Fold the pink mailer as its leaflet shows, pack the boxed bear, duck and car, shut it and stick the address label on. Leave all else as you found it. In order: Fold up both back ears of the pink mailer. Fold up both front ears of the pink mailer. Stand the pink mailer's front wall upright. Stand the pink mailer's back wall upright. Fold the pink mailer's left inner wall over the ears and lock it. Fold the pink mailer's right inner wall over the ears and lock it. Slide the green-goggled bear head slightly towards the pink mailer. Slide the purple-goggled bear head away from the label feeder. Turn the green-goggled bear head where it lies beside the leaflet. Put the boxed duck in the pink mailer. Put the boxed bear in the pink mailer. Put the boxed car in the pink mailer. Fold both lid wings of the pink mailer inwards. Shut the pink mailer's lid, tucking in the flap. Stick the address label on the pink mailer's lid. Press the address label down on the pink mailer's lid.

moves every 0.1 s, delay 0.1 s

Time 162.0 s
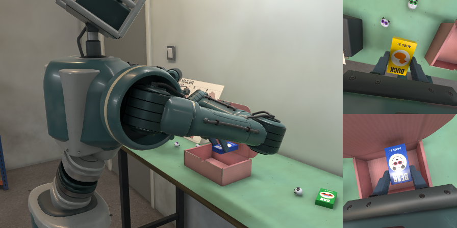C514 R544595515542586528557500418047e559556434 L503591565500600500556500417048e429530580

R503519500500499500500
R506537501
R505547500500499500500e495518493
R502544500e494516496
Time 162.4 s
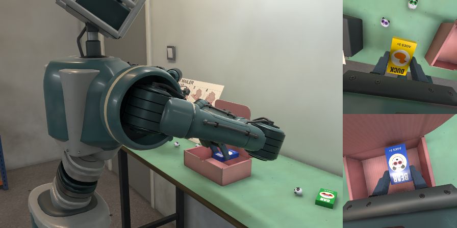C514 R545608515541586529557500418047e557561432 L503591565500600500556500417048e429530580

R500533500
R499520500500500500512
R500509500
hold
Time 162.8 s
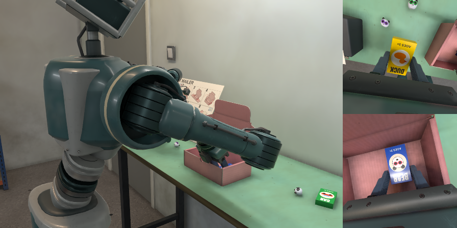C514 R545618515541586529557500418059e556565432 L503591565500600500556500417048e429530580

hold
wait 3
R498482499
R497464499 L501500499
R497455499e508480503 L508501489
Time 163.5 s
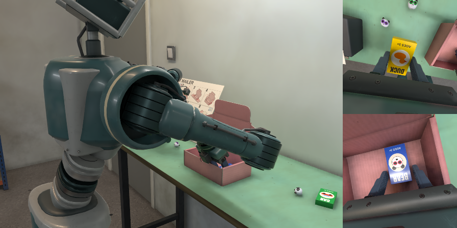C514 R545613515541586529557500418059e557562432 L503591565500600500556500417048e429530580

R499458496500499501507e508479500 L518502478
R513464486499498502500e511479485 L530504465
R529472474497496503500 L537505456
R542485464496494504500 L540506450
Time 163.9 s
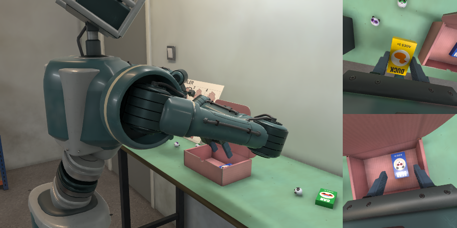C514 R548596511540587529559500419066e562554426 L512592555500600500556500417048e444531578

R548495460495492505500 L540506450
R551502458495492505500 L539510453
R552502457495492505500 L536516457e546508472
R552503456495492505500 L526524469e532509478
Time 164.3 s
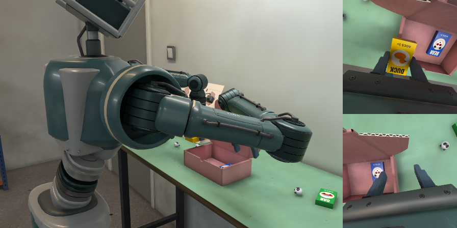C514 R569594495531592526568498427066e564550404 L529595535500600500557500418048e465534568

R552502457495493505500 L515529484
R551502457495493505500e496489471 L506530495
R552501457495492505500e496489477 L501530499
R552502457495492505500e497492485 L500529500500500500500
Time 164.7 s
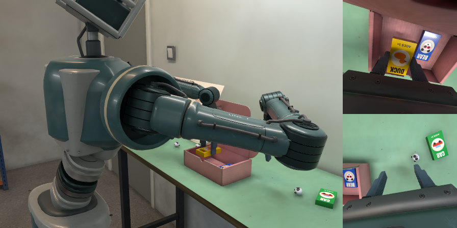C514 R591595478521595522575499434066e563545391 L535607528500600500557500418048e470539564

R550502458495492504500 L500527500
R541501465496493503500 L500522501
R530501474497495503500 L500516501500500500512
R516501486 L500508501
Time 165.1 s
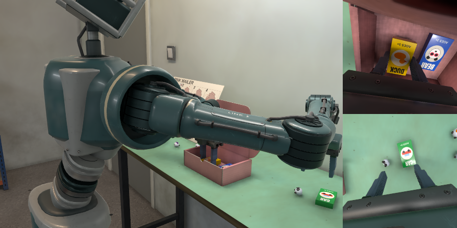C514 R611596462513597518582500443066e563544389 L535618528500600500556500417048e471544562

R506500496499499500500
R501500500
hold
hold
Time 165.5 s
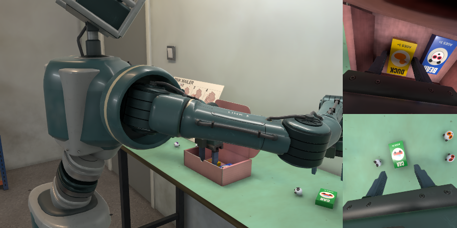C514 R614596460512598517583500444066e563544390 L535619528500600500556500417060e471545562

R501508503500500500497 L498482499
R503516506500499500496 L497465498
R505525509 L497455498
R507531510 L495457500e497476505
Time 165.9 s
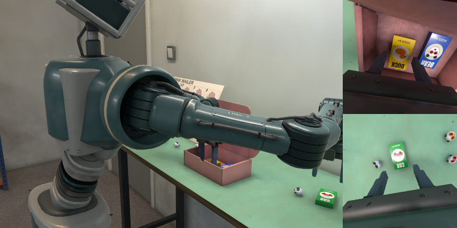C514 R615600462512598517583500445062e563546392 L534610528500600500557500418060e469539564

R507534511500499500500 L487459510
R506533510 L476463523
R504528508 L466473535
R503521505 L461481542
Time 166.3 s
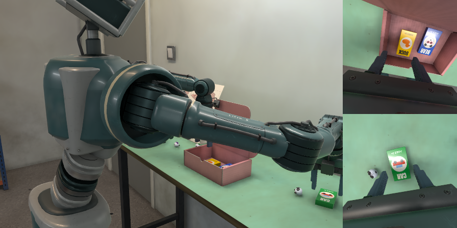C514 R617614466511598517584500445062e563552400 L527593534500600500557500418060e459531571

R502512502 L458486545
L460487544e449491518
Re501498499 L467489537
R500499500500500500497 L474492528
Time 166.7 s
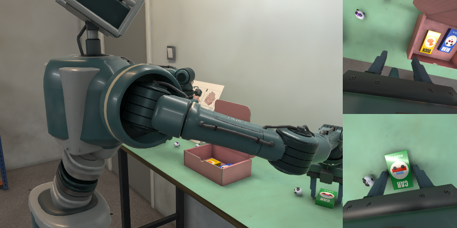C514 R618619467511598518584500445062e563553401 L510587552500600500557500418060e437528579

L486496515
R500502500500500500497 L495499506
hold
R500501500500500500497
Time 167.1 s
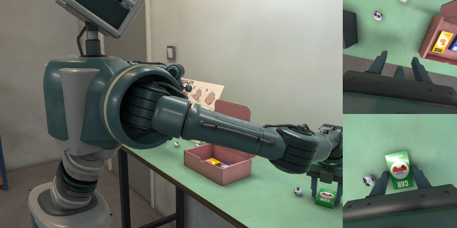C514 R618619468511598518584500445056e563553401 L504585557500600500556500417060e433528580

R500501500
R500501500500500500497
hold
R500500500500500500497
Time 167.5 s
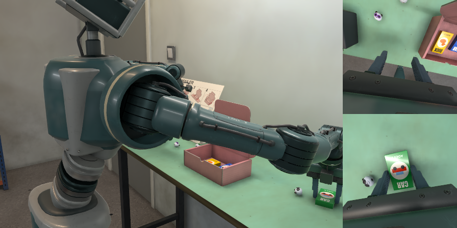C514 R618619468511598518584500445050e563553401 L505585557500600500557500418060e433528580

hold
R500497500500500500497
R500482500
R499466499
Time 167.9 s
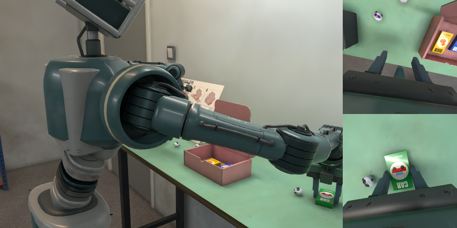C514 R618618468511598518584500445047e563552400 L505585557500600500557500418060e433528580

R499458499500500500496
R496458500500500500509
R482463505500502500500
R464470511500504500500
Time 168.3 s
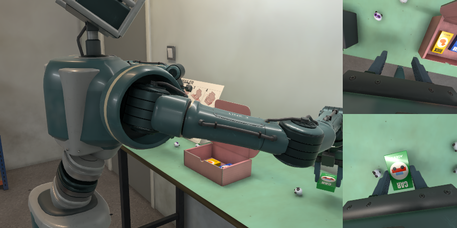C514 R616601467512598518584500445047e564546396 L505586557500600500557500418060e433528580

R449483517500506500500e498493486
R442495520500507501500
R439502521500507501500
R438503522500507501500
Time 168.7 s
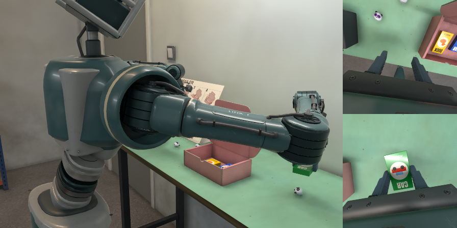C514 R595595473514598516578499438047e563545393 L505586557500600500557500418060e433528580

R439503526500507501500
R442503532500507501500
R448502540500508500500e505505541
R455501547500508500500e504503551
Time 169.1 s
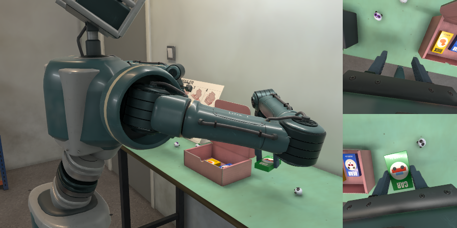C514 R569596484515598515572500430047e565548403 L505585557500600500557501418060e433528580

R461500553500507500500
R464501555500507501500
R465500556501507500500
R466500555501507500500
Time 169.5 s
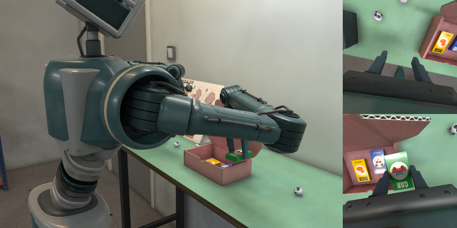C514 R552596506516598512563499423047e562550429 L505585557500600500557501418060e433528580

R472500546501506500500
R479500534500504500500
R489500518
R496500506
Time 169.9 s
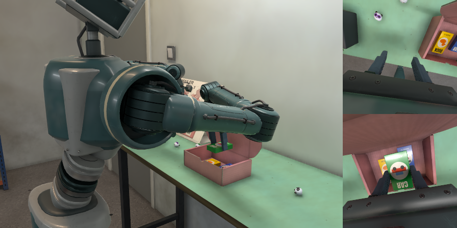C514 R541596523517598511557499418047e555550445 L505585557500600500557501418060e433528580

R500500500501500500500
hold
R500502500
R500514500e500502499
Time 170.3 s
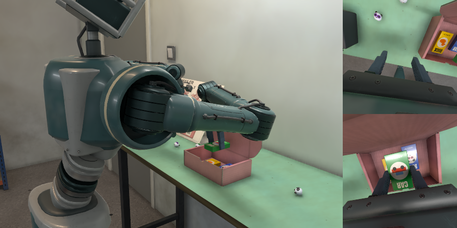C514 R541596523517598512557500418047e555550445 L505585557500600500557500418060e433528580

R499528500
R499534500
R499534500500499500500
R500527500
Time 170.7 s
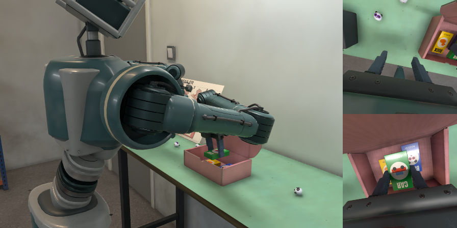C514 R540607523517598512557500418047e554556445 L505585557500600500557500418060e433528580

R500517500500500500512
R500508500
hold
hold
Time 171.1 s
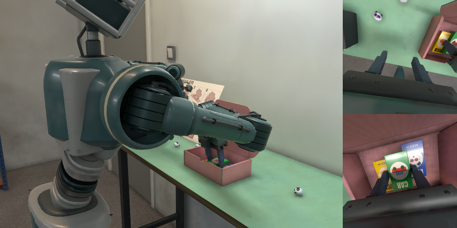C514 R540614523517598512558500418059e553558444 L505585557500600500557500418060e433528580

hold
hold
R499487499 L502498499499505498500
R498474499 L503496499499510495481
R497467499 L504493499498516493500
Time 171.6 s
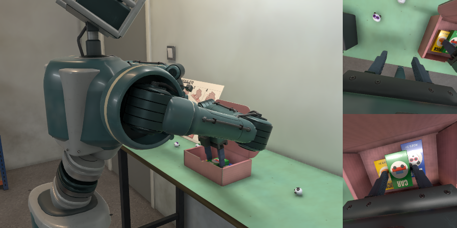C514 R540609523517598512558500418059e554556444 L505585557503600499551498414057e432528580

R497466497500499500500 L505491499498520491500
R501462491500496500500e509480493 L507491498497523490500
R506460485500491500481e513477484 L507491497498523490500
R510465480499481501500 L506490497498522490500
